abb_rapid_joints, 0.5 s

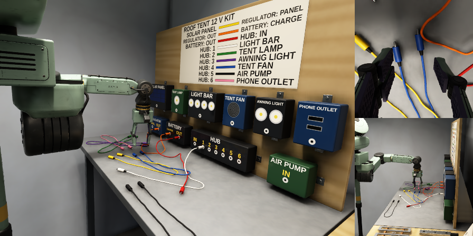R joints -93 103 88 105 -96 -88 -91, 612 337 75, 3 12 -99, 98 -21 0, 54. Torso joints 618. Base. Camera 176 -541 350, 58 80 -16, 81 -58 5
MoveAbsJ [-92.7,103.4,88.1,105.1,-96.1,-88.1,-90.5], vmax, fine, tool0;
g_MoveTo 53.7;
Set_torso [617.9];
Set_base [0.0,0.0,0.0];

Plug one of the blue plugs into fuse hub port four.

MoveAbsJ [-96.5,104.4,88.5,110.5,-97.1,-87.6,-100.1], vmax, fine, tool0;
Set_base [0.2,0.0,0.0];
